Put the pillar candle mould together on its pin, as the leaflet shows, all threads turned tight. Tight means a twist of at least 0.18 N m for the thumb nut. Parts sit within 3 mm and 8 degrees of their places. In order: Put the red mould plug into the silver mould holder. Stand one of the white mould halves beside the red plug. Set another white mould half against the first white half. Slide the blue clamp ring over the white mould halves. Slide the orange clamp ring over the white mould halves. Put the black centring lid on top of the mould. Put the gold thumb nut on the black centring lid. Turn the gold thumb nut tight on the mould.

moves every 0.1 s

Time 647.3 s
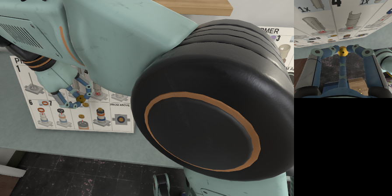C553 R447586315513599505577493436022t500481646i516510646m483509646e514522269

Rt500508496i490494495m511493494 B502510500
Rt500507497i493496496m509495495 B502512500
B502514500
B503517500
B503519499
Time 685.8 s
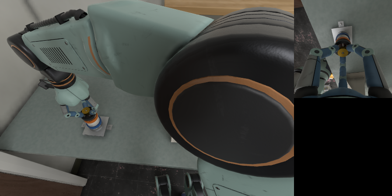C553 R447602313500600500567500574026t500479647i518509647m481510647e519520270

R500483500t500484499i513509499m487508499
R500474500t500484500i516509500m487508500
R500467500i512507500
R500470500
R500475500
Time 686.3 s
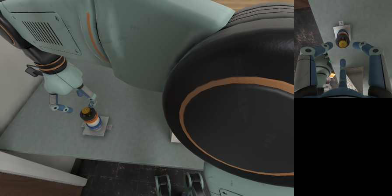C553 R447588313500600500567500574059t500462646i532518646m467518647e520519268

R500486500
R500494500
hold
hold
hold
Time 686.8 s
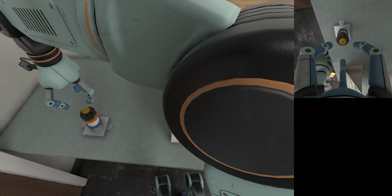C553 R447584313500600500567500574060t500462646i533519646m467519647e520519268

hold
hold
hold
hold
hold
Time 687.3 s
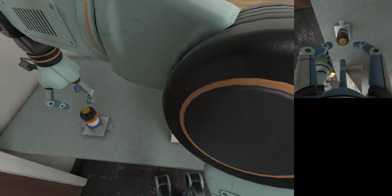C553 R447584313500600500567500574060t500462646i533519646m467519647e520519268

done
